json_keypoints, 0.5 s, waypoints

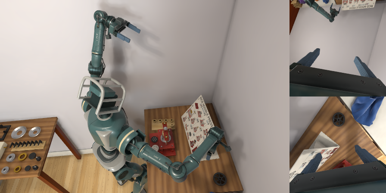R 401 -548 1047, 0 0 -100, -95 -30 0, 106. L 346 19 1670, 33 -86 -39, 91 40 -10, 110. Base. Camera -203 -772 2212, 39 55 -73, 74 -66 -10
{"right": {"points": [400.8, -548.0, 1167.0, 460.5, -528.5, 1047.0, 340.8, -566.5, 1046.9]}, "left": {"points": [306.4, 122.2, 1715.9, 405.4, 44.5, 1663.1, 286.7, -6.9, 1676.1]}, "base": [0.0, 0.0, 0.000]}

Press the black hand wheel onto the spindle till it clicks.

{"right": {"points": [396.0, -625.0, 1079.9, 455.8, -604.8, 960.1, 336.8, -644.9, 959.7]}, "left": {"points": [306.4, 121.8, 1716.0, 405.5, 44.2, 1663.2, 286.8, -7.2, 1676.1]}, "base": [0.0, 0.1, 0.000]}
